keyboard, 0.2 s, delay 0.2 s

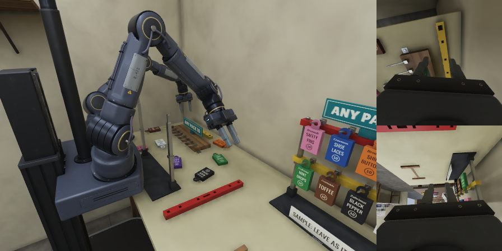R 156 331 638, 39 71 -58, 84 -1 54, 29. L -25 434 1340, 12 99 3, 96 -12 24, 54. Base. Camera 559, -1 38 92, 100 2 0

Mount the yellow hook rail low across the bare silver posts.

L> d24 f27 s27 k1 q6 j2
